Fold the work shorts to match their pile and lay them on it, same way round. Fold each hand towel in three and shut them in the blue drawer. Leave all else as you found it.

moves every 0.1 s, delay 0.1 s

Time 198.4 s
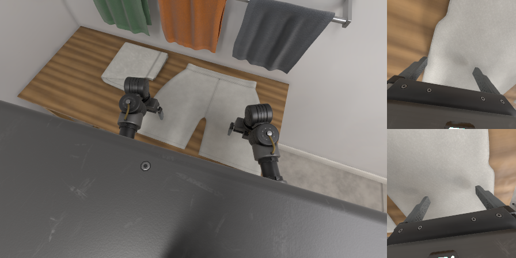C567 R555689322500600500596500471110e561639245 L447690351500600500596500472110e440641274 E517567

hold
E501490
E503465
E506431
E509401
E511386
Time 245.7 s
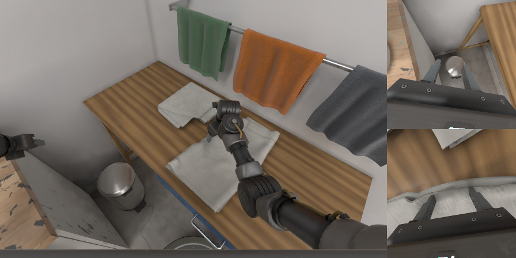C552 R525673375490598514583501555079e546626292 L347642342479582554593500537050e361610250 E500552

R489498512
R490491511502500501500
R491484509503500502500
R491479508504500503500
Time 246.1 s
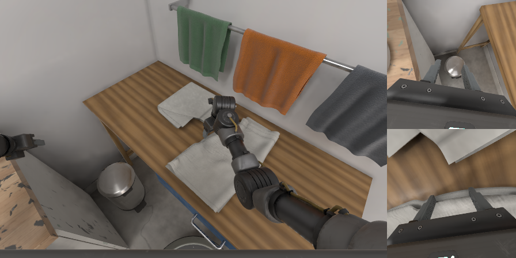C552 R521669379488598516583501556079e543623295 L347643342479582554593500537050e361610249 E500552

R491479507504500503500
R494486505
hold
hold
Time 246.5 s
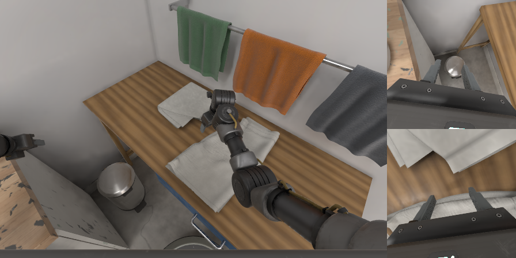C552 R518664382486597520583501556079e542622296 L347643342479582554593500537050e361610250 E500552

hold
hold
R508497498503499502497
R514495496505498503500
R513496496
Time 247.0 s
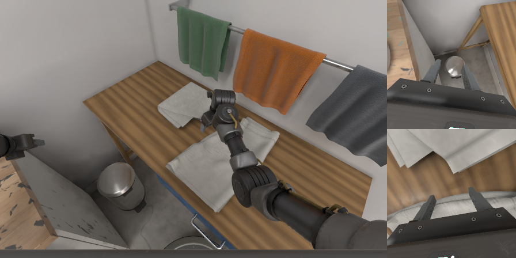C552 R520663381484596522583501556079e543624293 L347643342479582554593500537050e361610249 E500552

R505497499501499501500
R501499501e504501500
Re505502500
hold
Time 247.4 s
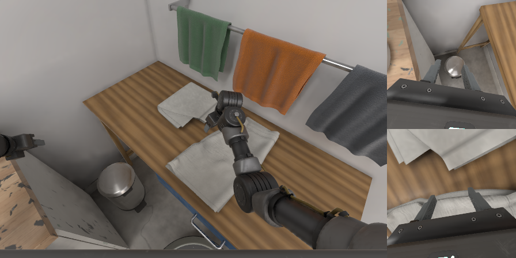C552 R522662381483596523582501557076e544625293 L347643342479582554593500537050e361610250 E500552

hold
Re504498503
R504499499502499501495
R518495497506497504500
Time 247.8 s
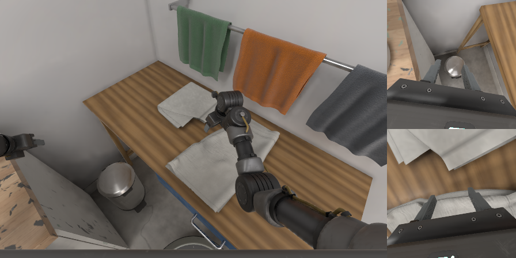C552 R522662381483596524582501558076e545625293 L347642342479582554593500537050e361610250 E500552

R527494495508496506500e497509486
R522495495506497505500e499504494
R508498498e502498503
Re504496507
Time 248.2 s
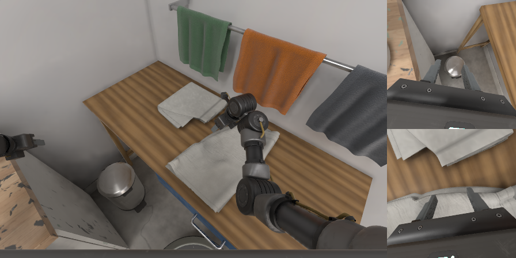C552 R530660379476592531579501561071e545628290 L347642342479582554593500537050e361610250 E500552

hold
R501500500500500500495e505496508
R513498498503498503500e502498504
R528496497507496506489e497499500
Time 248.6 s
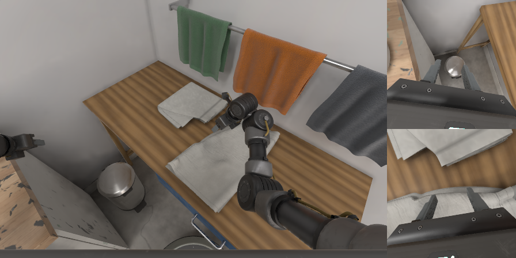C552 R530660379476592531579500561067e547626292 L347643342479582554593500537050e361610250 E500552

R538496497510494508500e493497501
R539497497511494509497e497492509
R540498498511494508500e498487516
R540501499509495508497e499483520
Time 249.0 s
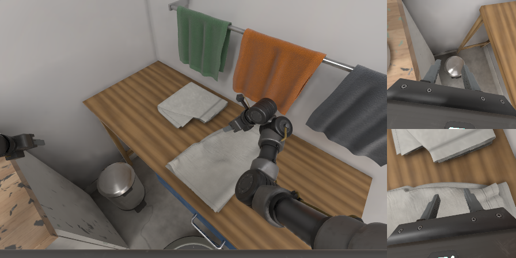C552 R545659378463583541574500567057e545624295 L347642342479582554593500537050e361610250 E500552

R540506500508495507500e505483521
R540509501507495508497e516486520
R541513502507496508500e526492514
R541514504507496507500e533497509
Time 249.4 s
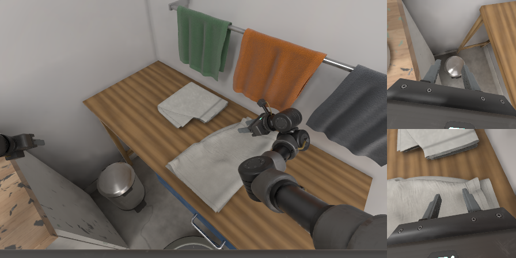C552 R560661379451573547569500572051e551618303 L347642342479582554593500537050e361610250 E500552

R536515504506497506500e532502504
R527512504504498504500e526502501
R515507502502499502500e515502499
Re506501499
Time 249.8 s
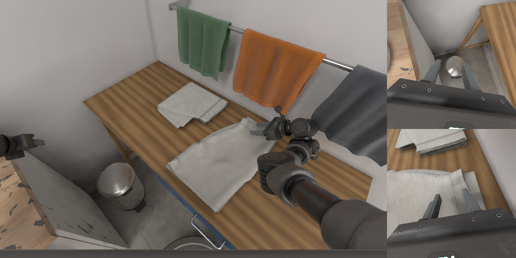C552 R573666380443566550566500575051e561619304 L347642342479582554593500537050e361610250 E500552

hold
R500500500
hold
hold
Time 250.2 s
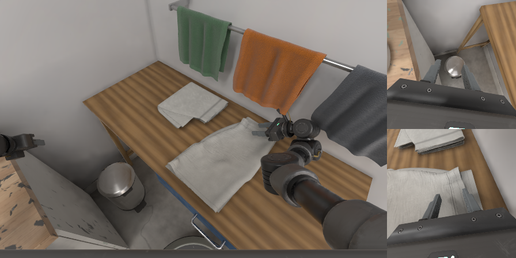C552 R574667380443566550566500575051e562619304 L347642342479582554593500537050e361610250 E500552

hold
hold
hold
hold
hold
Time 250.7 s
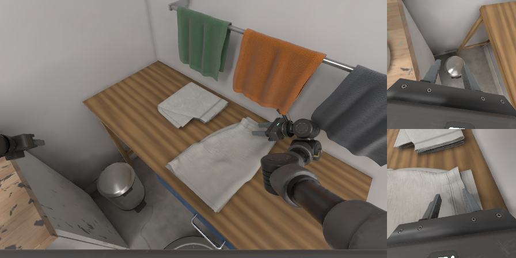C552 R574667380443566550566500575051e562619304 L347642342479582554593500537050e361610250 E500552

hold
R500502499
R499504499
R499505498e496502498
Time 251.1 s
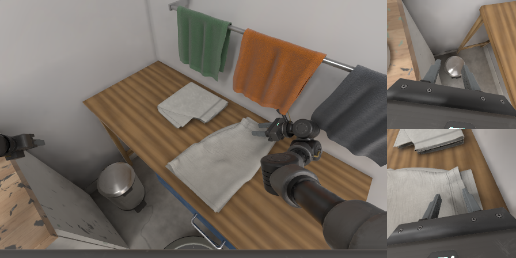C552 R574668380443566550566500575051e562619303 L347642342479582554593500537050e361610250 E500552

R498505498
R498505499
R499506499
R500506500
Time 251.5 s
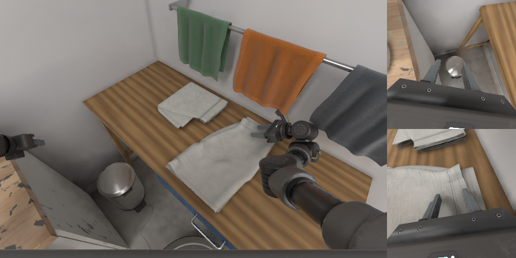C552 R573670380443566550566500575051e561620302 L347642342479582554593500537050e361610250 E500552

R501507500
R501507500
R500506500500500500497
R500500500
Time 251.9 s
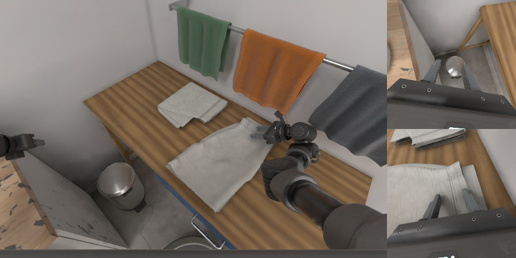C552 R573672380443565550566499575051e562622301 L347642342479582554593500537050e361610250 E500552

hold
hold
hold
hold
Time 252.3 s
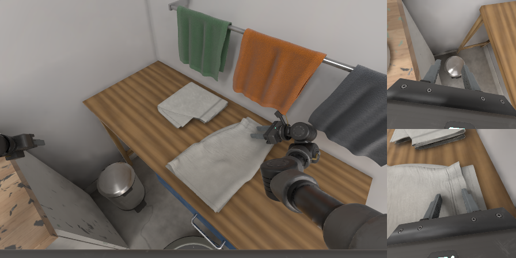C552 R573671380443565550566500575048e562622301 L347642342479582554593500537050e361610250 E500552

hold
hold
hold
R500501499
R500502499
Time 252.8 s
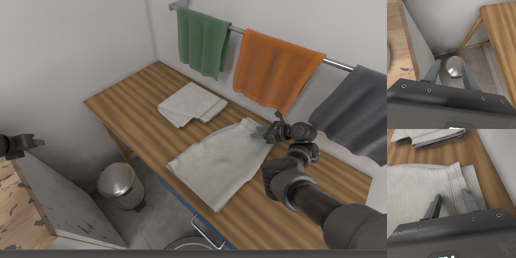C552 R573671380443565550566499575049e562622301 L347642342479582554593500537050e361610250 E500552

hold
R500502500
hold
R500503499500500500494
R499503498
R498503497499500500490
R497502497
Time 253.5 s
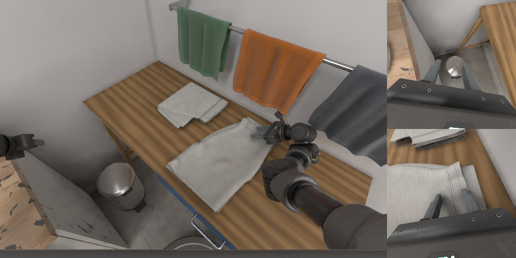C552 R573672380443565551566499575039e562622300 L347642342479582554593500537050e361610250 E500552

R497503497499500501493
R497503497
R497503497499500500496
R497503496
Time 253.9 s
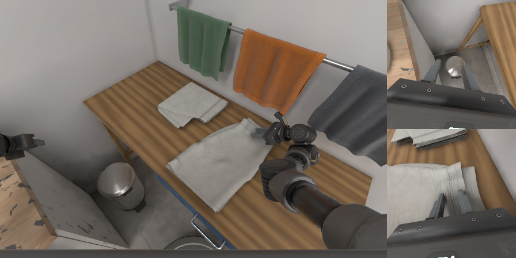C552 R572672379443565551566499575029e561622300 L347642342479582554593500537050e361610250 E500552

R496503496499499500493
hold
R496503497499500501495
R496503497
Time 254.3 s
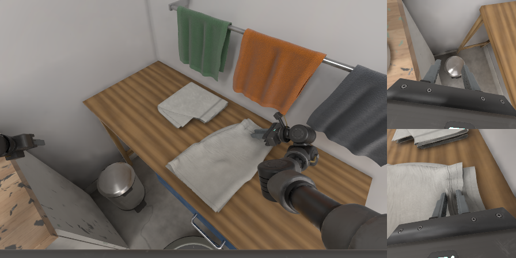C552 R572672378443565551566499575018e560622300 L347642342479582554593500537050e361610250 E500552

R496503496499500500494
R497503497
R497503496499499500494
R496503496499500500494
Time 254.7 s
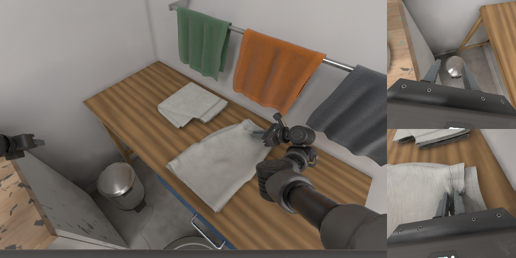C552 R571672377443565551566499575008e558622300 L347642342479582554593500537050e361610250 E500552

R496503496499500500500
hold
hold
hold
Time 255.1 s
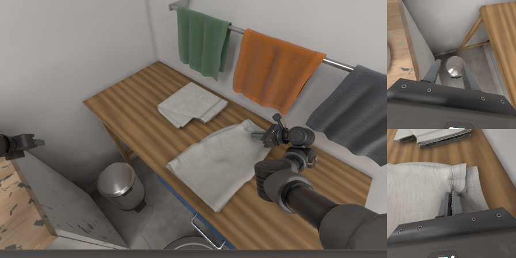C552 R570672376444565551566499575005e557622300 L347642342479582554593500537050e361610250 E500552

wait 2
R498500498
R496497496498500500500e489495505
R495493495e481490508
R494489494498501499500e477486510
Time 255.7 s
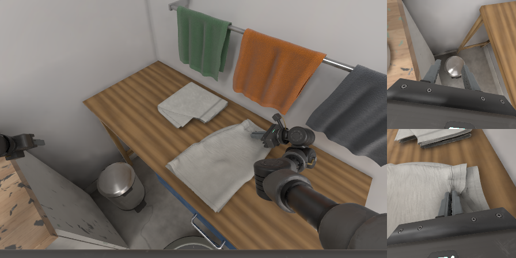C552 R569671375444566550566499575005e553620302 L347642342479582554593500537050e361610250 E500552

R493487493e478485510
R493488492498501499500
R494487493
R495488494498501499500
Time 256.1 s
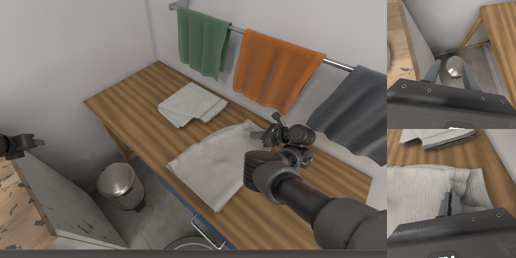C552 R567666372445567550567500574005e545614306 L347642342479582554593500537050e361610250 E500552

R495490494
R496493495
hold
R500499499
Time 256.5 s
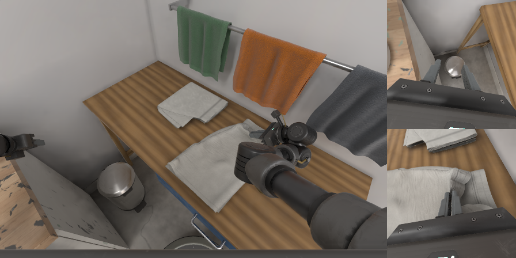C552 R565663370446568549568501574005e541609308 L347642342479582554593500537050e361610250 E500552

hold
hold
hold
R503503504500501500500
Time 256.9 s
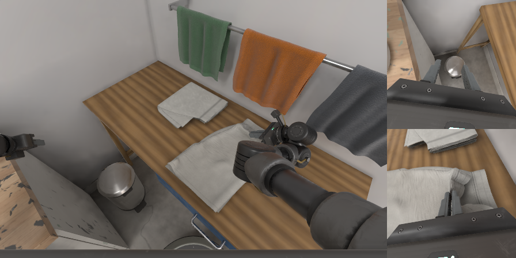C552 R565663370446568549568501574005e541609308 L347642342479582554593500537050e361610250 E500552

R506507507500502500500
R508510508
R508510507501502501500
R508510508
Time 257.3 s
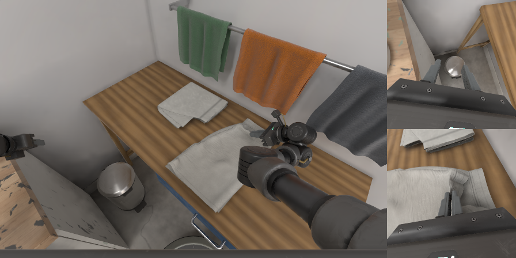C552 R567665373447568550569501572005e546615305 L347642342479582554593500537050e361610250 E500552

R506510507501502501500
R507509508501502500500
R506509507501502500506
R506506506
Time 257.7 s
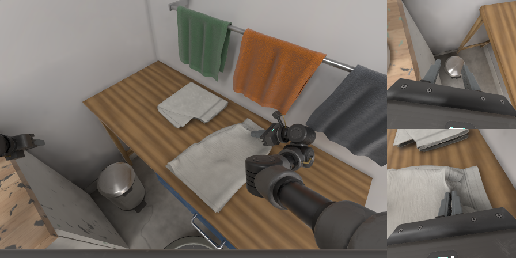C552 R570669376448567552571501571005e551621301 L347642342479582554593500537050e361610250 E500552

R505503505500502500517
R505500505
R504500505500502500528
R504500505500502500500
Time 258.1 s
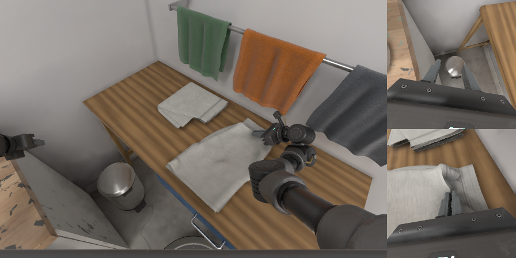C552 R572670378449567553572501569005e554622300 L347642342479582554593500537050e361610250 E500552

R505501505500503499539
R505500505
R504500505500502499522
R504499505500502500500
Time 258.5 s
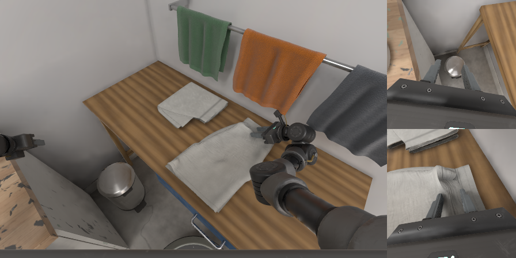C552 R573670380451568554574500567051e555623298 L347642342479582554593500537050e361610250 E500552

R505500505499503500500
R506497506498503501500
R507495506497504502500
R507494506497505503500
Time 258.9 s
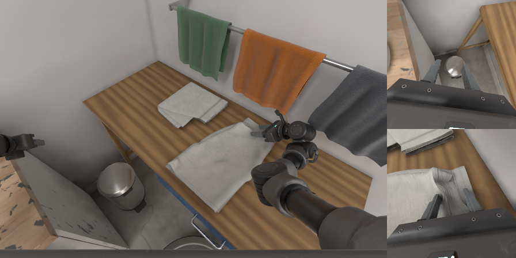C552 R575670382452569555577502564055e557623299 L347642342479582554593500537050e361610250 E500552

R507494507497505504497
R507494507496505504500
R507495506496505503500
R505497504
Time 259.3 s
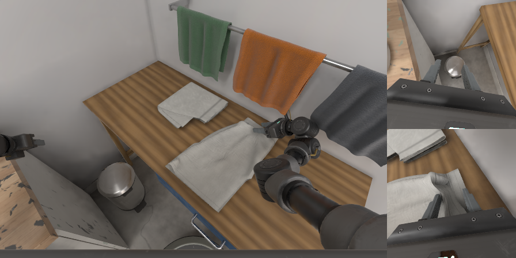C552 R578667385452569555581509558052e558621301 L347642342479582554593500537050e361610250 E500552

R502498502
hold
hold
hold
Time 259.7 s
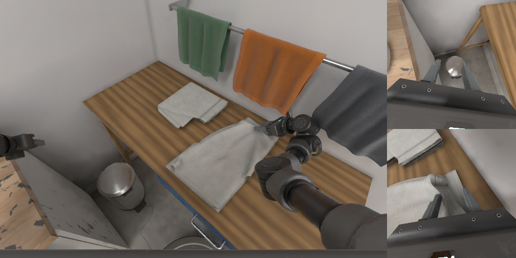C552 R579667385453569555582510557052e559621301 L347642342479582554593500537050e361610250 E500552

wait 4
R501502501500500501505
R503505502500500501512
R504506502
R503506502
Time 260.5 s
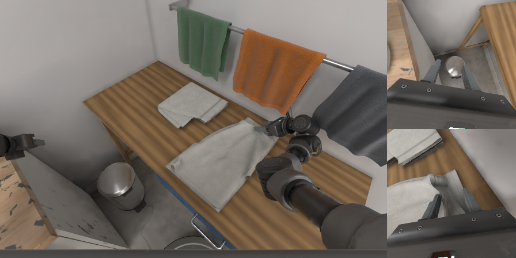C552 R580668386452569555581511557064e561621301 L347642342479582554593500537050e361610250 E500552

hold
hold
R500500500
hold
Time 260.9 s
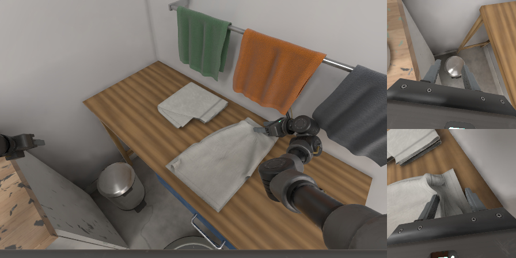C552 R580669386452569555581511557064e561622301 L347642342479582554593500537050e361610250 E500552

hold
R501501500
R500503500
R500505500
R500507500
R501507500
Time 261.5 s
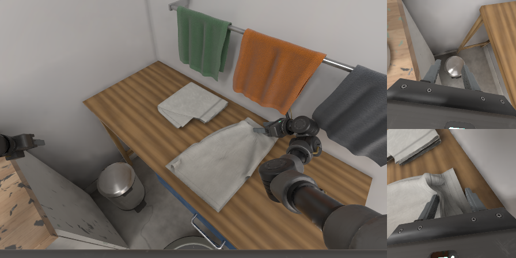C552 R580670386452569555581511557064e562622300 L347642342479582554593500537050e361610250 E500552

R500507500500500500497
R500506500500500500496
R500500500500500500490
R499500500499500500503
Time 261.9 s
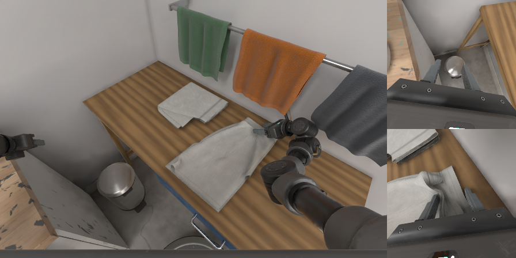C552 R580672387453569555582510557055e563623299 L347642342479582554593500537050e361610250 E500552

hold
R500500500
hold
hold
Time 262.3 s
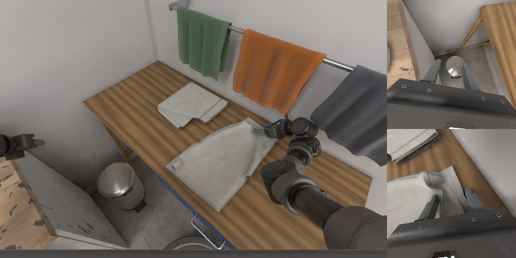C552 R580672386453569555582511557064e563623299 L347642342479582554593500537050e361610250 E500552

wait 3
R500501500501500499500
R500502500502500498500
R500503500503500497500
R500503500
R500503500
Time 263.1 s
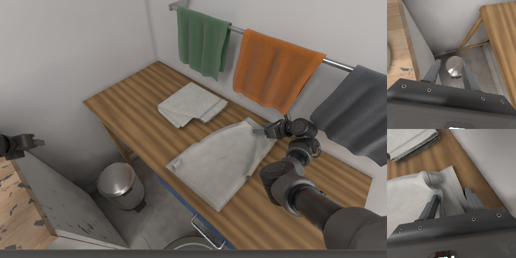C552 R580672386455569557582507557064e562624298 L347642342479582554593500537050e361610250 E500552

R500504500
R499504499499500500490
R498504498499500500490
R497504498499500501490
R496504497499500501492
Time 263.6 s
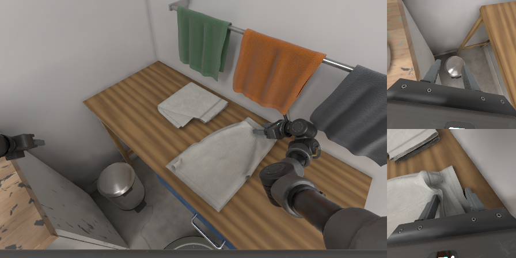C552 R580672386454569557582507557054e562624298 L347642342479582554593500537050e361610250 E500552

R496504497499500501490
R495504497498500501490
R495504497498500501490
R496504497498500501493
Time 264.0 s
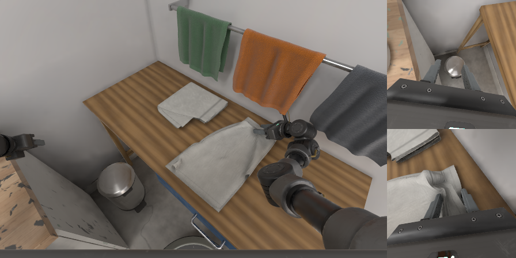C552 R579672385454568556582509557044e561624298 L347642342479582554593500537050e361610250 E500552

R496504497498499501490
R496504497
R496504497498500502490
R496504497498500502490
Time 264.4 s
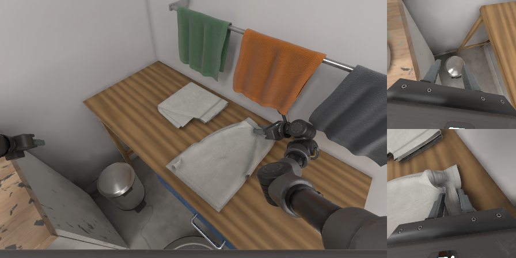C552 R577673385452569555581511557027e560624299 L347642342479582554593500537050e361610250 E500552

R497504498498500502497
R496504498498500503500
R495504497497500504490
R494505496496500504490
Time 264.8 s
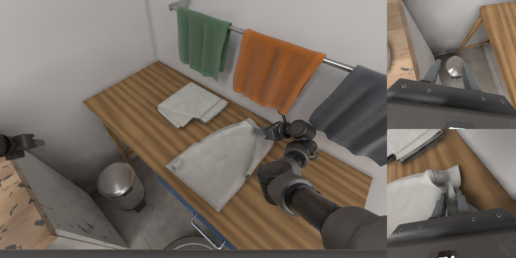C552 R577672384450567555581514556025e560623299 L347642342479582554593500537050e361610250 E500552

R493505495496499504490
R492505494496499503500
R492504495497499503492
R494504497497499502492
